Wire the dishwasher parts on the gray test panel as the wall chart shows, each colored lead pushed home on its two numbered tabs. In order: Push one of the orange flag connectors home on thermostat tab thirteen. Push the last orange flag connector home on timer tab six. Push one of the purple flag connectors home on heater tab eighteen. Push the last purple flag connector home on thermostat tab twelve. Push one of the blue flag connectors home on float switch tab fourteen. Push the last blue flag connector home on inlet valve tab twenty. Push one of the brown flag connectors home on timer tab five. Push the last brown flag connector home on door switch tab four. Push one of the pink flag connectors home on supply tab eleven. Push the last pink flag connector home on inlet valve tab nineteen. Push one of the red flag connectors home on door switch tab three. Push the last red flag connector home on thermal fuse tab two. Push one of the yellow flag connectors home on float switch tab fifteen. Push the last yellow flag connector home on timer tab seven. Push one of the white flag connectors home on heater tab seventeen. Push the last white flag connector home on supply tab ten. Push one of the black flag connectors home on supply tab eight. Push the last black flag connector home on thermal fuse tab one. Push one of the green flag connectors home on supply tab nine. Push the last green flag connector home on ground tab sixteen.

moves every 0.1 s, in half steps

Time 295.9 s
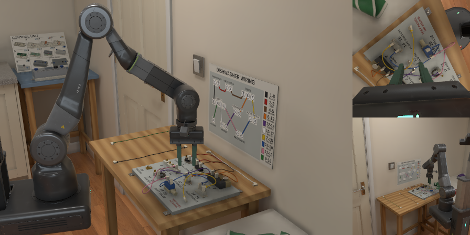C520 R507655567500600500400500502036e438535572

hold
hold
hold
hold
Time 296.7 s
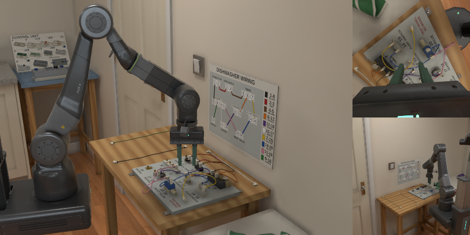C520 R507655567500600500400500502036e438535572

hold
hold
hold
hold
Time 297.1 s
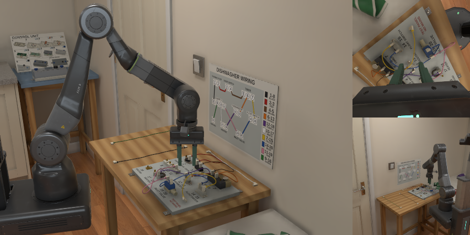C520 R507655567500600500400500502036e438535572

hold
hold
hold
hold
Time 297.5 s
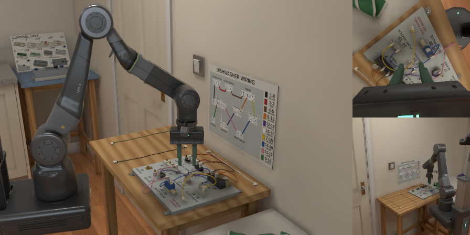C520 R507655567500600500400500502036e438535572

hold
hold
hold
hold
